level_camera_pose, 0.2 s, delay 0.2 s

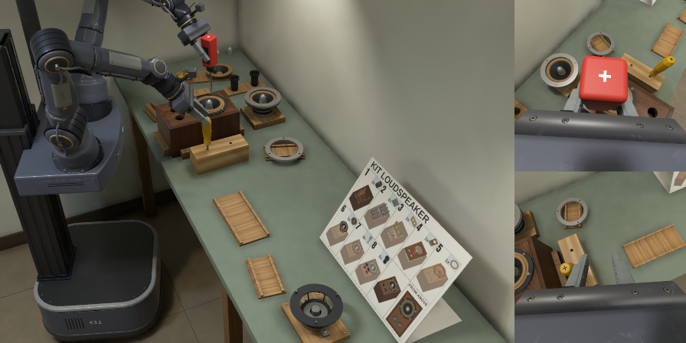R -160 1057 1552, 64 76 7, 9 1 -100, 36. L -159 1013 1868, 58 71 -39, -57 1 -82, 42. Base. Camera 2109, 0 63 77, 100 0 0
R460764638564576507509501400036 L460753717558571461443501418042 B500500500

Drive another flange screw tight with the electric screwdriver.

L460757717558571461443501418032
